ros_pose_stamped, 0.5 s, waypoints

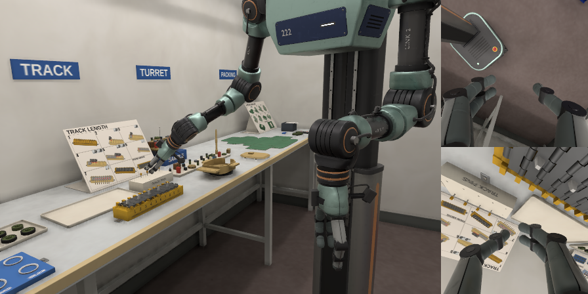R 355 -572 125, 33 -67 -66, 68 66 -33, 14, tips 0 -16 146, 12 14 147, -12 15 147. L 333 234 103, -4 1 -100, 65 76 -2, 62, tips 0 40 146, 12 -39 147, -12 -39 147. Base. Camera 861 568 441, -59 -78 -20, -80 61 -3
right_pose: {position: {x: 0.3547, y: -0.5725, z: 0.1251}, orientation: {x: 0.294, y: 0.863, z: -0.291, w: 0.290}}
right_gripper: {position: 0.0140}
right_thumb: {thumb_x: 0.0000, thumb_y: -0.0164, thumb_z: 0.1459}
right_index: {index_x: 0.0115, index_y: 0.0145, index_z: 0.1470}
right_middle: {middle_x: -0.0115, middle_y: 0.0150, middle_z: 0.1465}
left_pose: {position: {x: 0.3334, y: 0.2344, z: 0.1025}, orientation: {x: -0.346, y: -0.938, z: 0.005, w: 0.020}}
left_gripper: {position: 0.0615}
left_thumb: {thumb_x: 0.0000, thumb_y: 0.0399, thumb_z: 0.1458}
left_index: {index_x: 0.0115, index_y: -0.0389, index_z: 0.1469}
left_middle: {middle_x: -0.0115, middle_y: -0.0386, middle_z: 0.1469}
base: {forward: 0.0000, left: 0.0000, turn_left: 0.000}

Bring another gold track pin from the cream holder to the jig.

right_pose: {position: {x: 0.3433, y: -0.6337, z: 0.1278}, orientation: {x: 0.630, y: 0.655, z: -0.214, w: 0.356}}
right_gripper: {position: 0.0146}
right_thumb: {thumb_x: 0.0000, thumb_y: -0.0158, thumb_z: 0.1458}
right_index: {index_x: 0.0115, index_y: 0.0150, index_z: 0.1468}
right_middle: {middle_x: -0.0115, middle_y: 0.0151, middle_z: 0.1465}
left_gripper: {position: 0.0613}
left_index: {index_x: 0.0115, index_y: -0.0381, index_z: 0.1468}
left_middle: {middle_x: -0.0115, middle_y: -0.0385, middle_z: 0.1470}
base: {forward: 0.0000, left: -0.0001, turn_left: 0.000}
